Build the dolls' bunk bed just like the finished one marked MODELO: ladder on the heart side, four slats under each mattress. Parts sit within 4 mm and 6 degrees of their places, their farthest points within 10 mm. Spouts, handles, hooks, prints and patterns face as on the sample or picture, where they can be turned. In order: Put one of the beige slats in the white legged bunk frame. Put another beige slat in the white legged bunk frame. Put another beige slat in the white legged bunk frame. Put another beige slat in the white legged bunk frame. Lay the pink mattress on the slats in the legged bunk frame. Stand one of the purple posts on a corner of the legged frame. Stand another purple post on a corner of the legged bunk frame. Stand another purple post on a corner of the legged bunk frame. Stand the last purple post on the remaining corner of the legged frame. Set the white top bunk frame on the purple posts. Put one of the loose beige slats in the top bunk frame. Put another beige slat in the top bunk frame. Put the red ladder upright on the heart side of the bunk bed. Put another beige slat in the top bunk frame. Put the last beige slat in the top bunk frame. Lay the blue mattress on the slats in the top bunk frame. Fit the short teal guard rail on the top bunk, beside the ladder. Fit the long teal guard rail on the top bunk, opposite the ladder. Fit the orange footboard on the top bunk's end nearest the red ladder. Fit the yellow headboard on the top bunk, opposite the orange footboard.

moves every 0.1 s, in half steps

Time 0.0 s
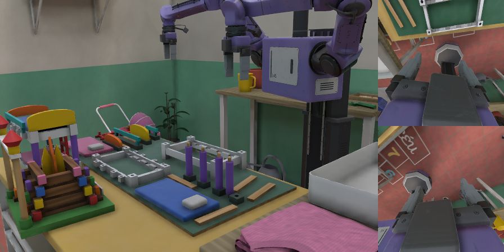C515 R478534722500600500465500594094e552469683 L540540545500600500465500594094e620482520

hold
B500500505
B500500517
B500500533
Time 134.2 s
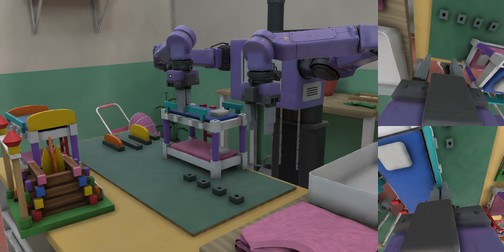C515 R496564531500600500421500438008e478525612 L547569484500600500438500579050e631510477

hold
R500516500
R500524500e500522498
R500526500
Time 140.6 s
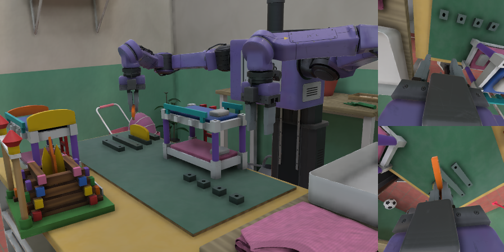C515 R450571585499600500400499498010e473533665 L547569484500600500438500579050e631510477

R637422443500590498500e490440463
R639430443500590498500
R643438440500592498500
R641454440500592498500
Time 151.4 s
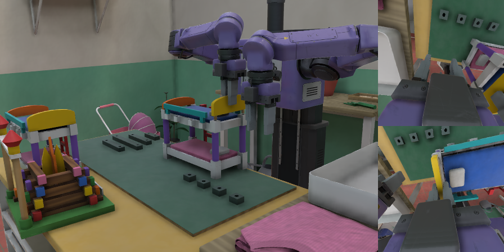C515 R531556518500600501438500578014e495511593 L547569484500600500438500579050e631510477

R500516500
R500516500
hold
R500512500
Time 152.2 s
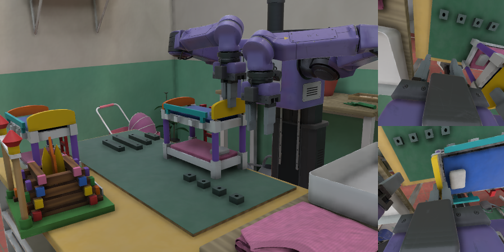C515 R531558518500600500438500578010e495512593 L547569484500600500438500579050e631510477

R500524500e494518501
R500532500e494524499
R500536500e494526499
R500532500
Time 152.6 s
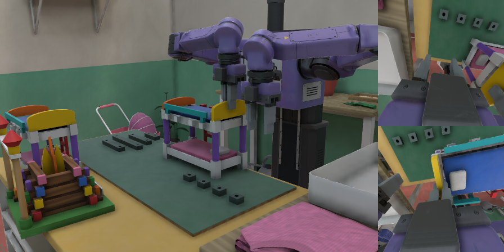C515 R531559518500600500438500578010e494514593 L548569484500600500438500579050e631510477

R500530500
R500518500
R500508498502500500516
R500506498
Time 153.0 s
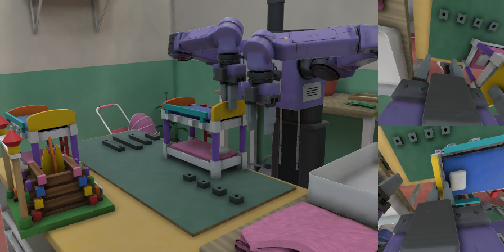C515 R531560518500600500438500578026e494514593 L547569484500600500438500579050e631511477

hold
hold
R500492502
R500474502
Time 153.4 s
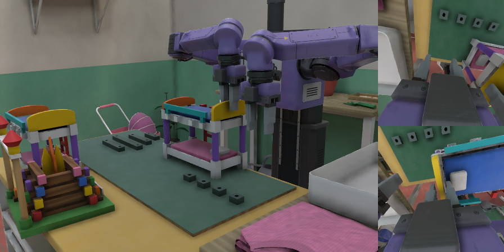C515 R531560518500600501438499578026e494514593 L547569484500600500438500579050e631510477

R498452502e505478503
R487432515
R470424535500500500534
R442440567e453466567
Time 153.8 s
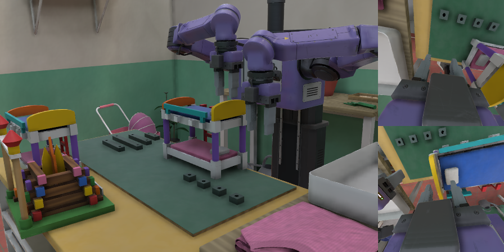C515 R528548521500600500438500578060e494508595 L547569484500600500438500579050e631510477

R419462594e430484594
R403484612e419502613
R398496617e425510622
R398502617e435516628
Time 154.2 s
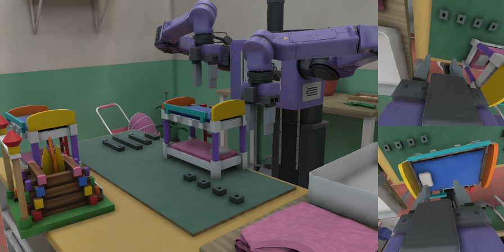C515 R511545540500600500438500578060e481507613 L547569484500600500438500579050e631510477

R400504617e447518629
R400506617e458522631
R400510619e468526633
R400514619e480530629
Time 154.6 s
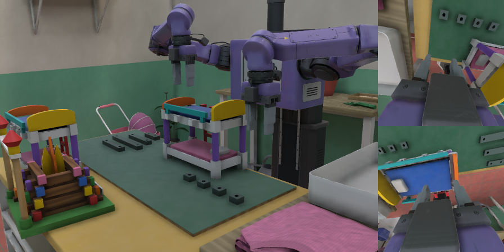C515 R494546560500600500438500578060e473511636 L547569484500600500438500579050e631510477

R400516619e490534629
R401522614e499538625
R404528610e508540617
R419534592
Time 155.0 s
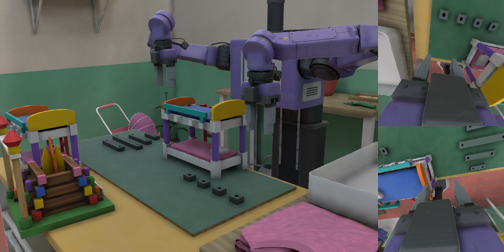C515 R477550579500600500438500578060e472517657 L547569484500600500438500579050e631510477

R439538572
R466528542
R486516519
hold
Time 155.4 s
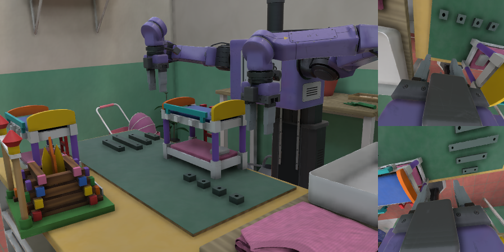C515 R471554586500600500438500578060e474521667 L547569484500600500438500579050e631510477

hold
hold
hold
hold
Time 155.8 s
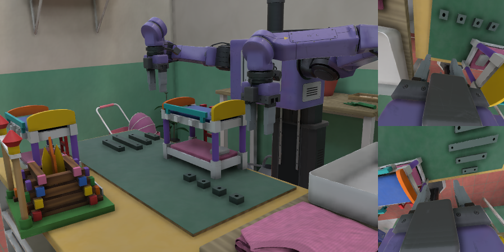C515 R471554586500600501438500578060e474521667 L547569484500600500438500579050e631510477

hold
hold
hold
hold
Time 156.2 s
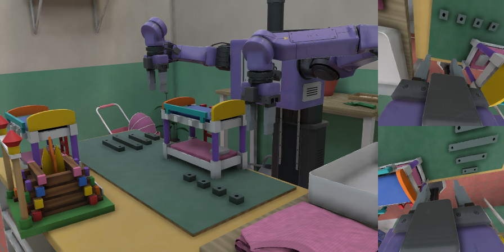C515 R471554586500600501438500578060e474521667 L547569484500600500438500579050e631510477

done
